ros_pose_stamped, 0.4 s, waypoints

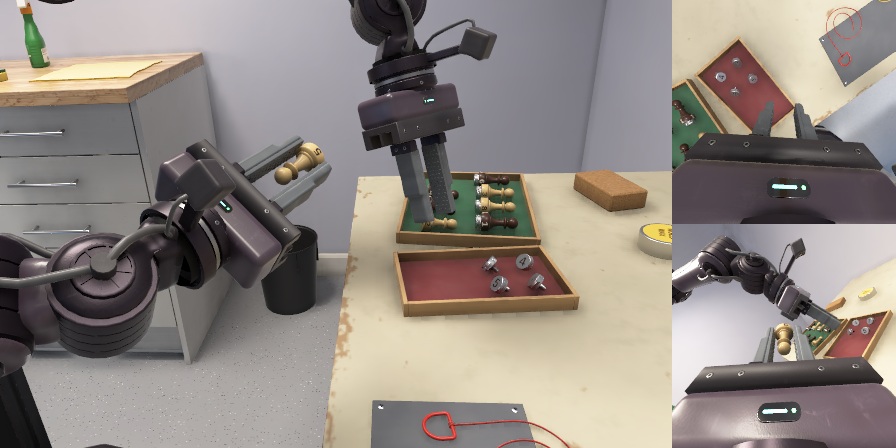R 442 286 193, -13 98 15, 78 20 -59, 26. L 492 416 120, 35 -6 -93, 2 -100 8, 29. Camera 803 -10 350, -67 61 -43, 69 72 -5
right_pose: {position: {x: 0.4421, y: 0.2856, z: 0.1933}, orientation: {x: -0.561, y: -0.330, z: -0.292, w: 0.701}}
right_gripper: {position: 0.0257}
left_pose: {position: {x: 0.4919, y: 0.4161, z: 0.1197}, orientation: {x: 0.983, y: 0.019, z: 0.178, w: 0.036}}
left_gripper: {position: 0.0287}

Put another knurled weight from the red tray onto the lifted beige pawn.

right_pose: {position: {x: 0.4419, y: 0.2861, z: 0.1933}, orientation: {x: -0.418, y: -0.499, z: -0.507, w: 0.564}}
right_gripper: {position: 0.0000}
left_pose: {position: {x: 0.5220, y: 0.4550, z: 0.0774}, orientation: {x: 0.921, y: 0.358, z: 0.152, w: -0.032}}
